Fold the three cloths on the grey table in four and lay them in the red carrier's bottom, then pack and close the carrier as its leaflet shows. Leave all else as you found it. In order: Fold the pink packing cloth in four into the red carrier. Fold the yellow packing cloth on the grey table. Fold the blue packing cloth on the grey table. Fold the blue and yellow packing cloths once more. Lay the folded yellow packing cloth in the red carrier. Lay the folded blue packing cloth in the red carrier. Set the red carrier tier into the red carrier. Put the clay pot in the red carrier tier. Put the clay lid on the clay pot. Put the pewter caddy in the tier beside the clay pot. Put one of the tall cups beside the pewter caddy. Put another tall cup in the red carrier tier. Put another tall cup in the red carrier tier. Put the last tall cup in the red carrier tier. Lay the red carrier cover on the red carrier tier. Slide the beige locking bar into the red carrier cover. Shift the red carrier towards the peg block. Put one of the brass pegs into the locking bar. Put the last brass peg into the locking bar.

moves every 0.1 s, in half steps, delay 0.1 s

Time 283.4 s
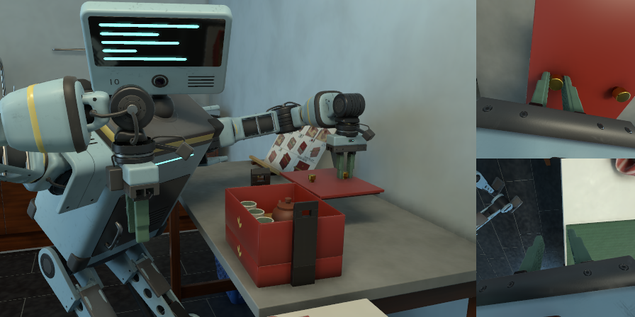C513 R458574431500600499545499411041e382531419 L582587577500600500405500470021e545552641

L500456443
L498458444498502501500
L498458444
L500456443e516470447
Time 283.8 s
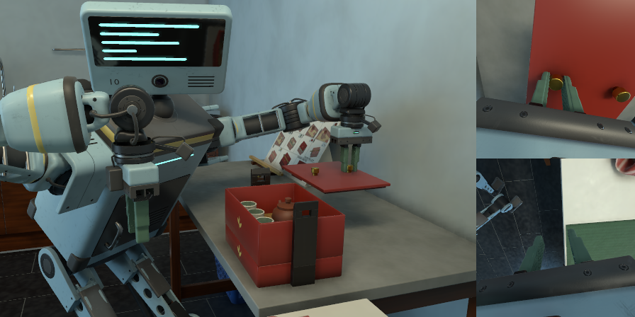C513 R458575431500600499545499411041e382531419 L582579565500600500404500471021e550548630

Re501506497 L500456443e510458449
L500456443500502500500e507458448
L498458444e506464446
L495460447499502503500
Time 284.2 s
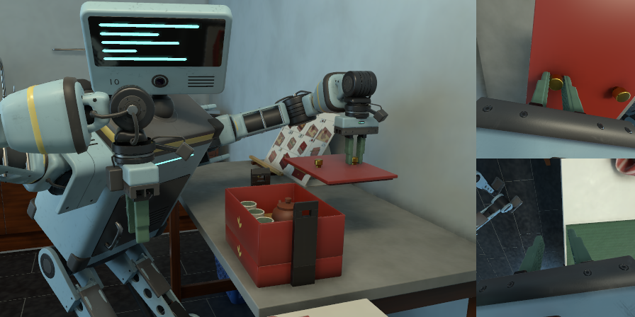C513 R458575431500600499545499411041e382532419 L582571554500600500404500471021e552542621

L487468449
L476474451
L463482453
L451490456
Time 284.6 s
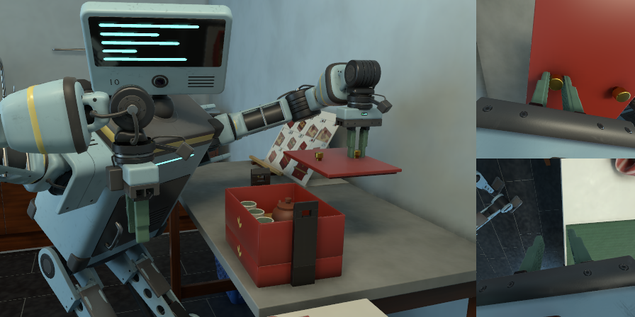C513 R458575431500600499545499411041e382532419 L579564543499600500404500472021e553537611

L445496459
L445498459e498486475
L444496457
L445496459
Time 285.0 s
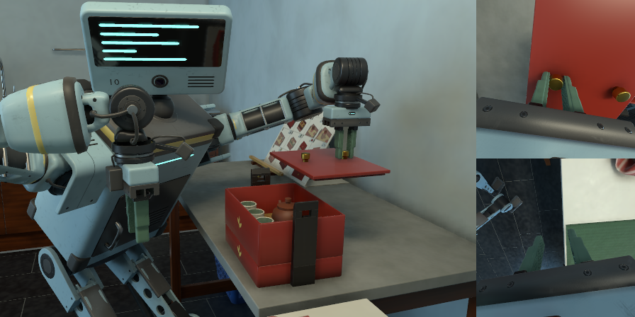C513 R458574431500600499545499411041e382532419 L568563534500600500404500472021e553535605

L445498459
L445498459
L443496458
L444496457
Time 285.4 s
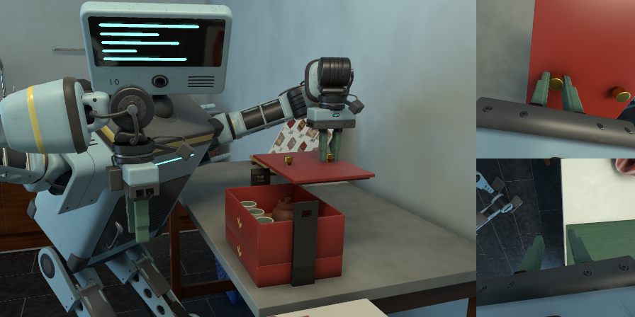C513 R458575431500600499545499411041e382532419 L556563525500600500404500472021e553533598

L444496457e491482463
L447498460e491484463
L454500465
L464504473
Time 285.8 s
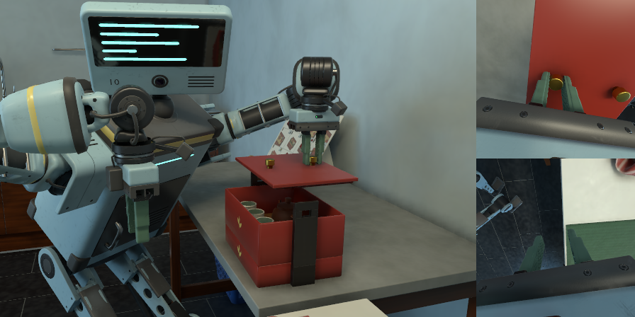C513 R458574431500600499545499411041e382532419 L543563515500600500404500472021e551530588

L478512483
L489518493
L496516498
L500510500
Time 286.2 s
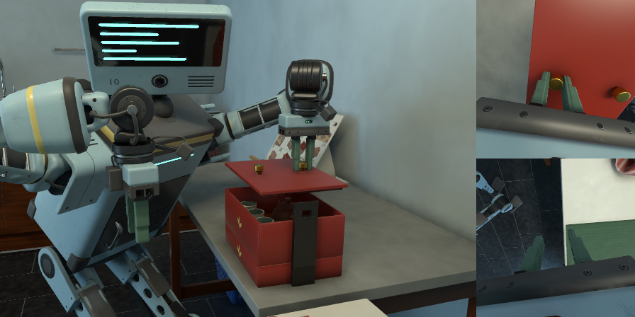C513 R458575431500600499545499411041e382532419 L539566512500600500404500472021e551531586

L500504500
hold
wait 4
L497496499
hold
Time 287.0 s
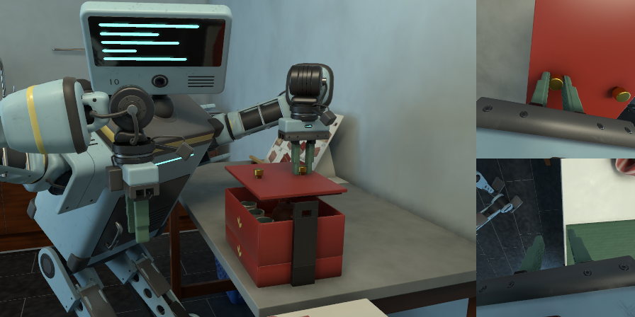C513 R458575431500600499545499411041e382532419 L539568512499600500404499472021e551532586

hold
hold
L498500501
L500504500
L500510500
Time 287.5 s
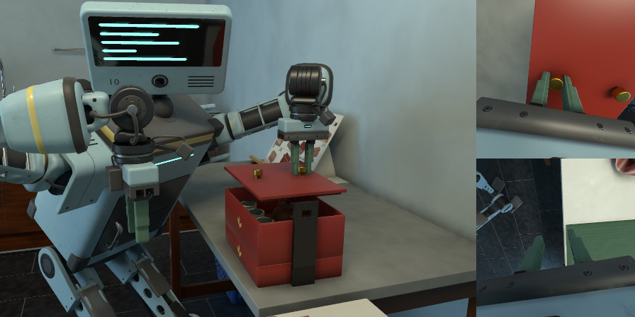C513 R458575431500600499545499411041e382532419 L538568511499600500404499472021e551532586

L499512498500502500500
L499512498
L499512498
L500512500
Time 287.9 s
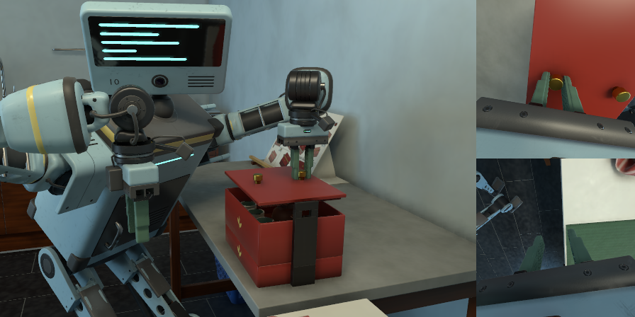C513 R458575431500600499545499411041e382532419 L538571511500600500404500473021e552533586

L498512501
L498510501
L500510500
L500510500
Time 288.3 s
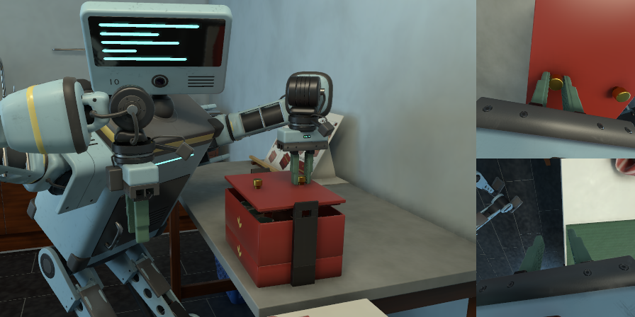C513 R458575431500600499545499411041e382532419 L538574511500600500404500473021e552535586

L500512500
L498512501e500500504
L498510501
L500506500
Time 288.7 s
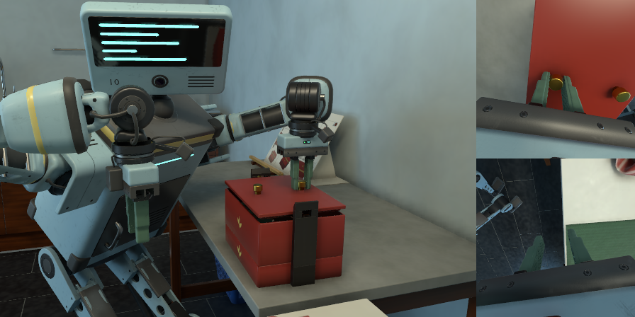C513 R458575431500600499545499411041e382532419 L538577511500600500404500473021e552536586

L500506500
hold
hold
hold
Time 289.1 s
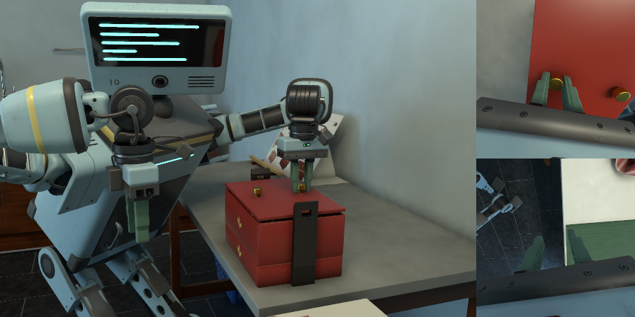C513 R458575431500600499545499411041e382532419 L538579511500600500404500473021e553536586

hold
L500500500
L499502498
L497504499
L498504501
L500506500
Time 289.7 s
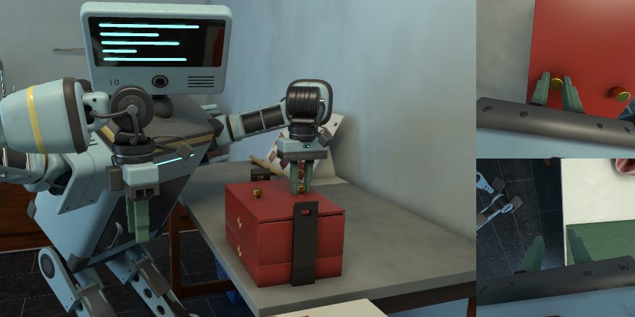C513 R458575431500600499545499411041e382532419 L538580511500600500404500473021e553537586

L500504500
L500502500
hold
hold
L500504500501500497519
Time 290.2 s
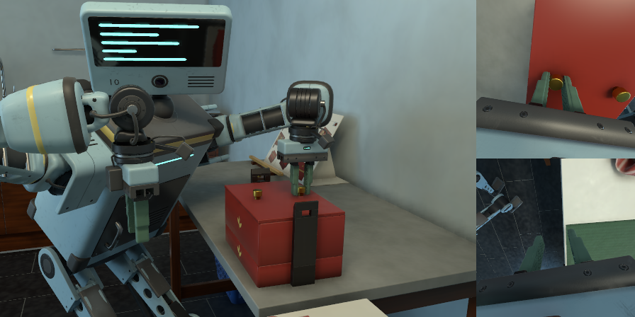C513 R458575431500600499545499411041e382532419 L538581511499600500404499473021e553538587

hold
L500502500500498500500
hold
L500500500500500500500
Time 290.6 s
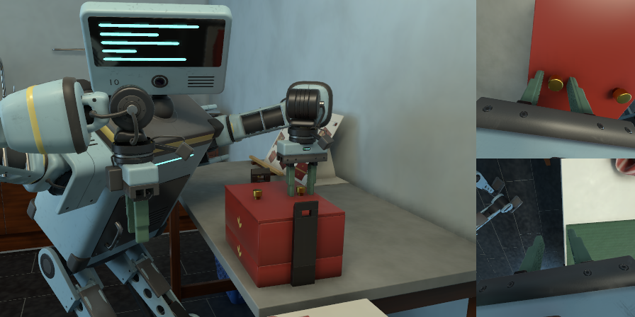C513 R458575431500600499545499411041e382532419 L538581511500600500404500472040e553538586

hold
hold
hold
L500490500
L500480500
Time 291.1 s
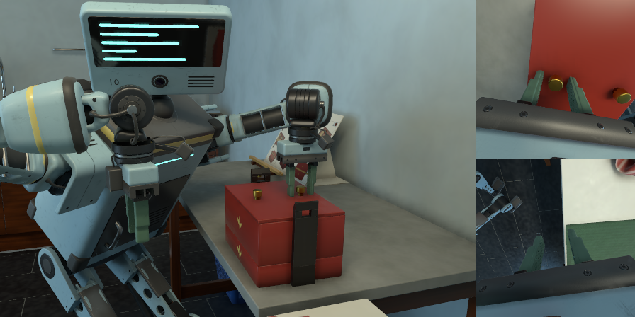C513 R458575431500600499545499411041e382532419 L538581511500600500404500473040e553538586

L505468504500498500500
L512464511500494500500
L528468530500486500500
L545478545500476500500
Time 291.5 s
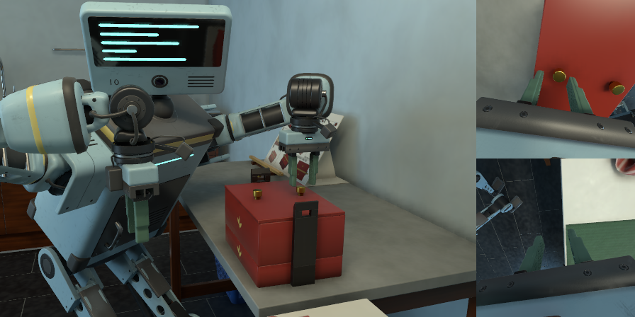C513 R458575431500600499545499411041e382532419 L541574514500600500405500468040e553535589

L557484556500470500500e503496557
L561488563500468500500e501498566
L558494565500468500500e501504561
L553500566500466500500e499508562
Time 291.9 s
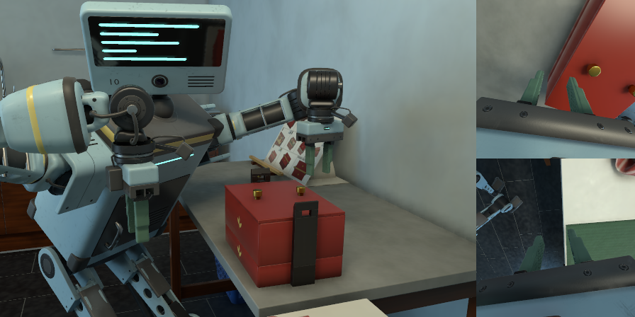C513 R458575431500600499545499411041e382532419 L554571527500600500415500447040e553535602

L544506567500464500500
L539510570500464500500
L535516570502464499500
L532518570502464499500
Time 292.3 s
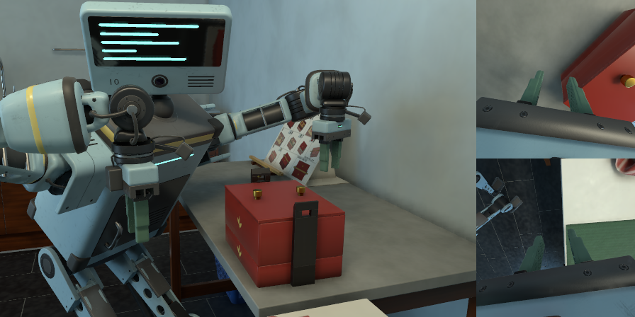C513 R458575431500600499545499411041e382532419 L562572540500600499430500428040e553537613

L531518571500464500500
L532518572500464500500e484512560
L532518572501462502500
L531516571500462500500
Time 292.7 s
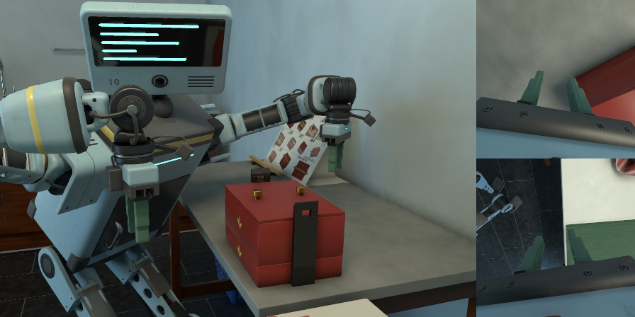C513 R458575431500600499545499411041e382532419 L569577556500600500453500412040e550541626

L528518570500464500500
L525518569500464500500
L519516571502464499500
L513516572502464499500
